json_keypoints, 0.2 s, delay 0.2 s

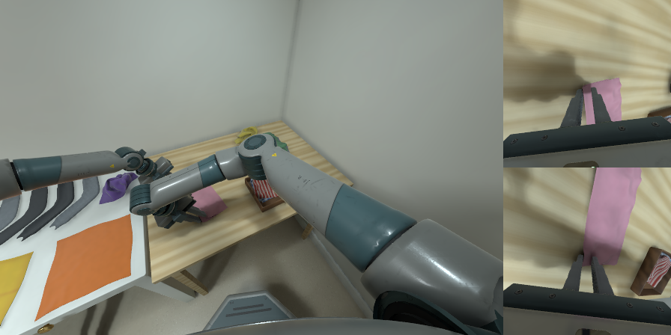R 477 164 25, 22 -36 -91, 48 -77 42, 20. L 653 274 26, 22 -36 -91, 48 -77 42, 20. Base. Camera 136 -6 661, 68 -8 -73, -11 -99 0
{"right": {"points": [450.6, 207.2, 134.1, 467.2, 179.6, 16.8, 486.7, 148.7, 33.7]}, "left": {"points": [626.3, 316.4, 134.4, 662.9, 258.2, 34.0, 643.5, 289.0, 17.1]}, "base": [0.0, 0.0, 0.000]}

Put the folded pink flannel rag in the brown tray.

{"right": {"points": [449.3, 205.6, 174.3, 462.5, 186.5, 54.9, 483.6, 155.3, 68.9]}, "left": {"points": [620.3, 323.5, 173.9, 652.7, 272.4, 68.4, 635.3, 305.7, 54.5]}, "base": [-0.1, 0.1, 0.000]}
